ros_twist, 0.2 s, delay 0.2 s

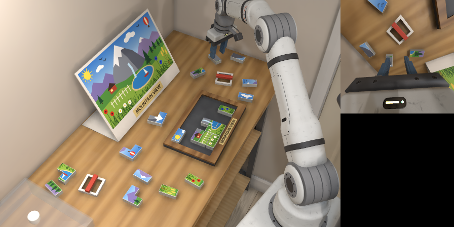R 639 -387 87, 10 -2 -99, 18 98 0, 40. Base. Camera -88 724 1136, 45 -52 -73, -75 -66 0

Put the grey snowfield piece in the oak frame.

twist: {linear: {x: 0.078, y: -0.069, z: -0.076}, angular: {x: -0.01, y: -0.05, z: -0.18}}
gripper: {position: 0.040}
cmd_vel: {linear: {x: 0.000, y: 0.000}, angular: {z: 0.00}}
